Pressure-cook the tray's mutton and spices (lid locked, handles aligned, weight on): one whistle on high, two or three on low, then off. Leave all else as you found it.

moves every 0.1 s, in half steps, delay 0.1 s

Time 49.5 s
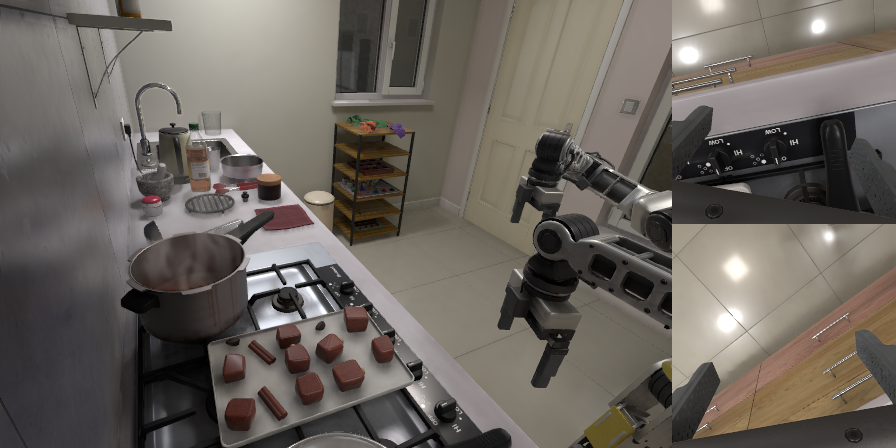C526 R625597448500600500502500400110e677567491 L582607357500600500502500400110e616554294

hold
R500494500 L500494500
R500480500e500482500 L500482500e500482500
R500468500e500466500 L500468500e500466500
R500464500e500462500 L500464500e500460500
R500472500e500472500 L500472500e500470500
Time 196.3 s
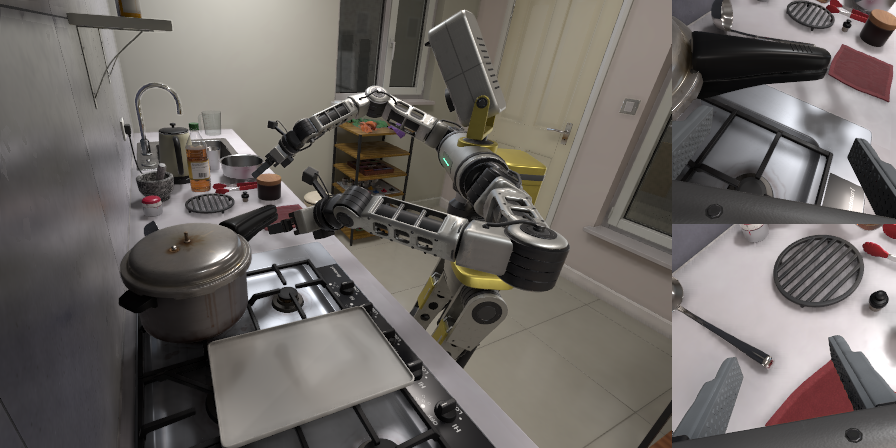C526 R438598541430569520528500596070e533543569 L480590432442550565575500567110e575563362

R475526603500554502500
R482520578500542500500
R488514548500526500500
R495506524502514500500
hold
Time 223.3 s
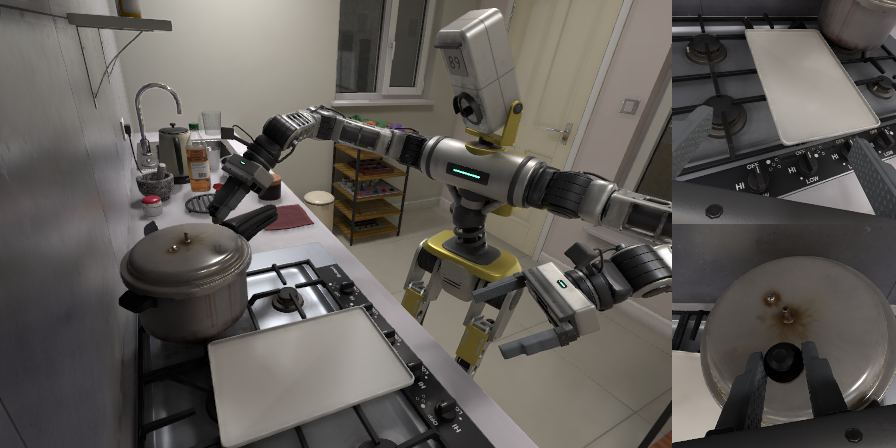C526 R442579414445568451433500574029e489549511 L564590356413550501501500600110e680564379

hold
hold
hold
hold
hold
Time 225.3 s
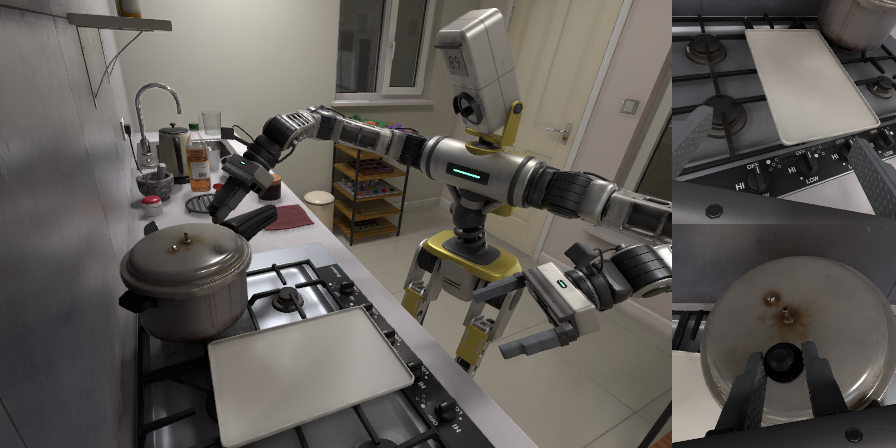C526 R442579414445568451433500574029e489549511 L564590356413550501501500600110e680564379

hold
hold
hold
hold
R485500489e501494485 Le500488500
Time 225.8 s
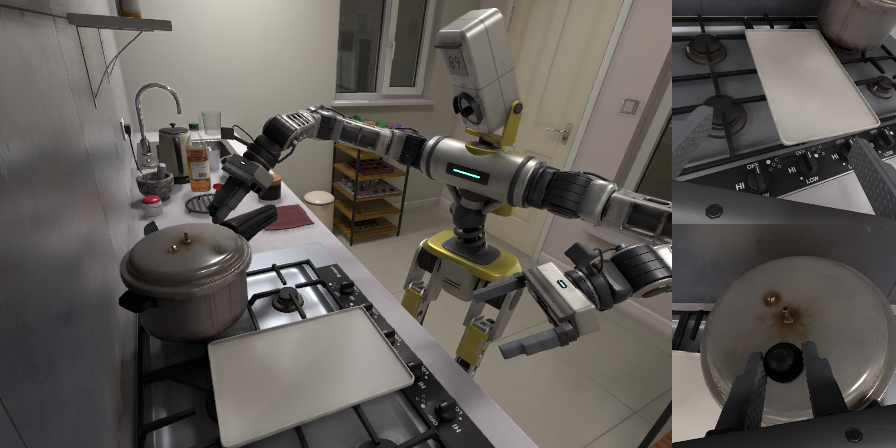C526 R442579414445568451433500574029e489549511 L564590356413550501501500600110e680564379

R468500476
R458502468
R456504464502500500500
R458500466
R466502475500500500500
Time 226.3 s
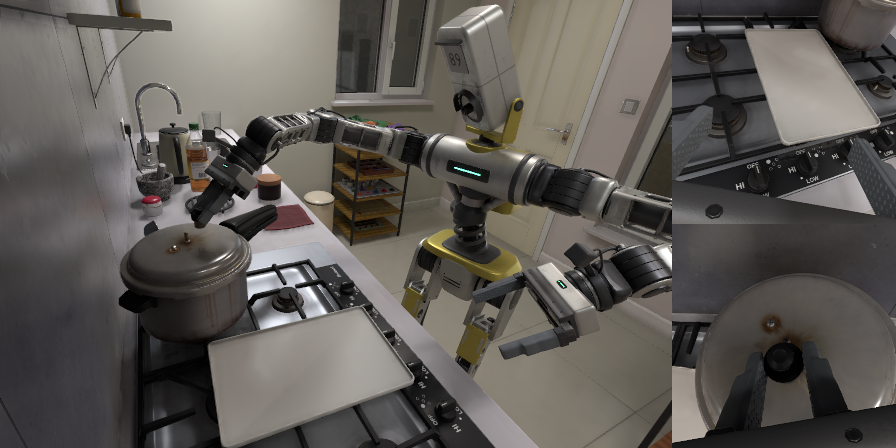C526 R434579408446568451433500574029e491550501 L564591356413550501501500600110e680562379

R481504486
R493508495
R498510500
R500512500
R500516500
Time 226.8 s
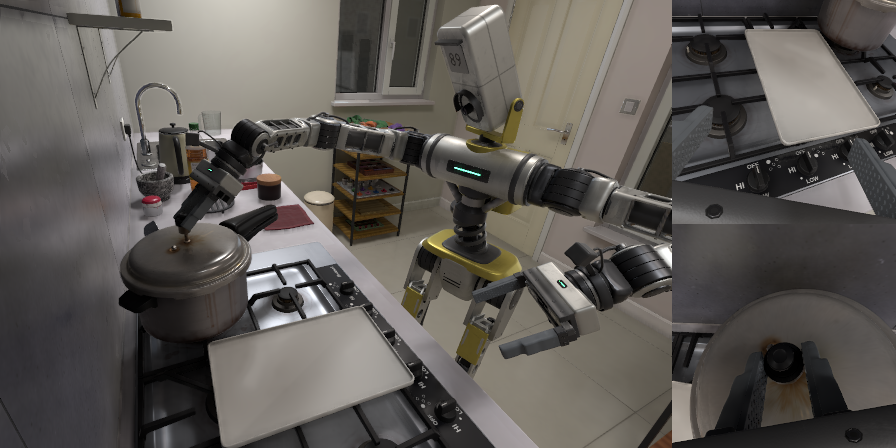C526 R429580404445568451433500574029e493552494 L564590356413550501501500600110e680562379

R500520500
hold
hold
hold
R498516498
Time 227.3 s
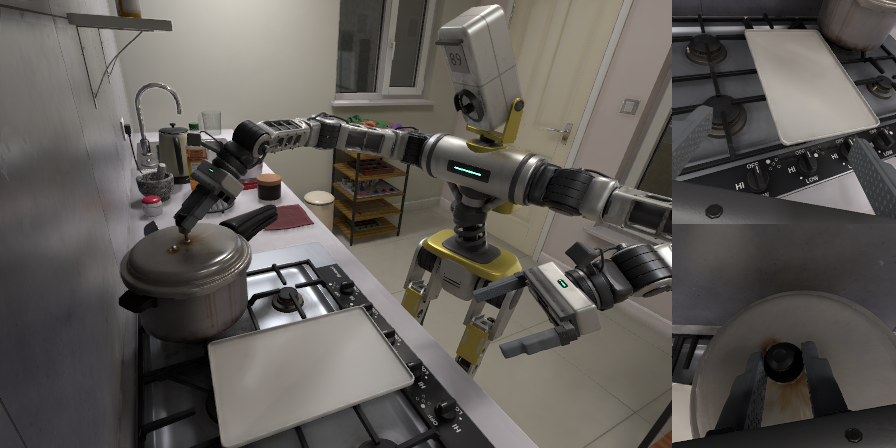C526 R429580404445567450433500574029e492552495 L564590356413550501501500600110e680562379

R497510497
R499510496
R501510496
R503510497
R506510499
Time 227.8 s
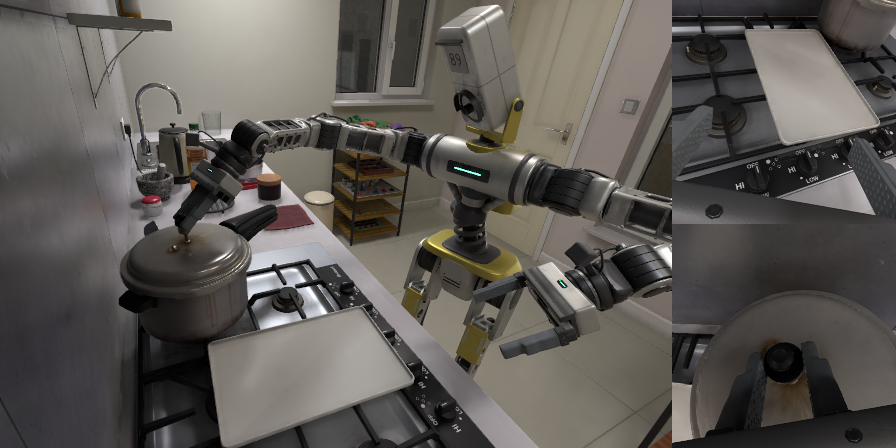C526 R429580404445568451433500574029e493552494 L564590356413550501501500600110e680562379

R507510503
R503510505
R499510506
R497510507
R493510506
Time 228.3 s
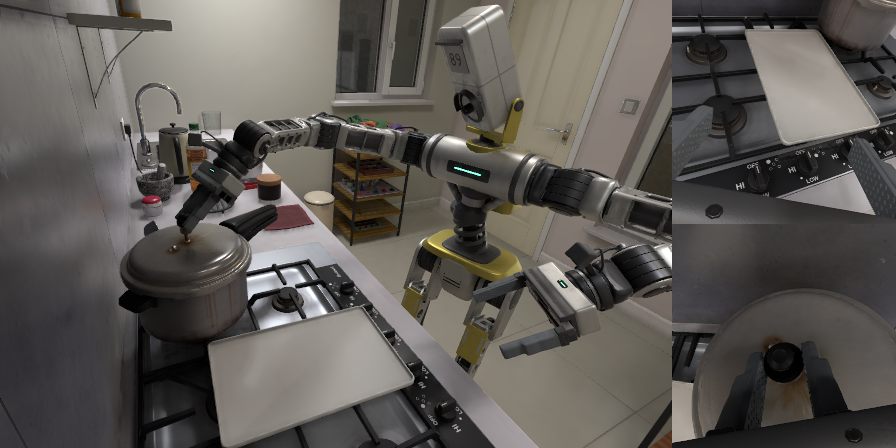C526 R429580404445568450433500574029e492552495 L564590356413550501501500600110e680562379

R493510504
R492510500
R493510497
R493510497
R497502497
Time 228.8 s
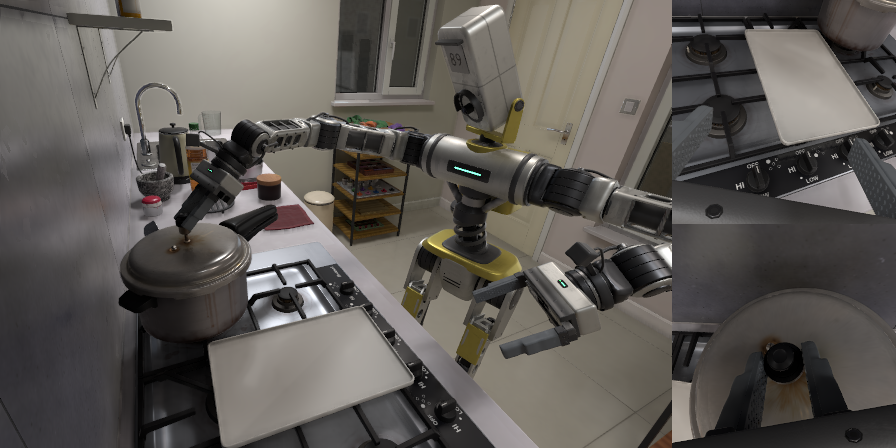C526 R429581404446569451433500574029e493552494 L564590356413550501501500600110e680562379

R500498500
R502498502
hold
R502500502
hold
